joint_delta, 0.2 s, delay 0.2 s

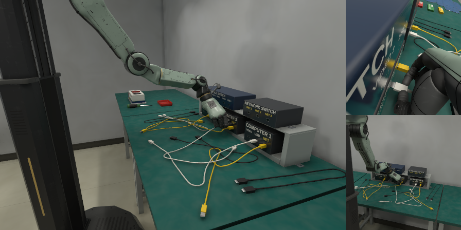R joints -19 29 49 -37 -69 118, 715 99 839, 33 16 -93, 17 -98 -11, 2, tips 22 40 128, 24 69 130, 8 54 76, -14 52 67. Torso joints 794. Base. Camera 392 -838 1211, 6 95 -30, 100 -7 -2

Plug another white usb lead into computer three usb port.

R497502497493503510498t504519491i503483490m500501499r500500500 B500500500
